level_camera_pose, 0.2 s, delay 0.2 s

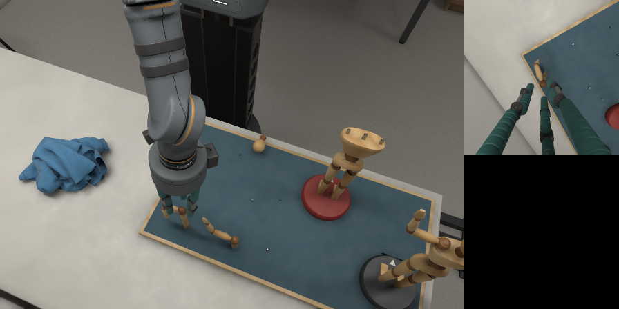R -102 715 275, -8 99 -8, 10 9 99, 35. Base. Camera 891, 1 87 49, 100 -1 0
R475679319492599492510509599035 B500500500

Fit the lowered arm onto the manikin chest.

R474684319491599493511508599035
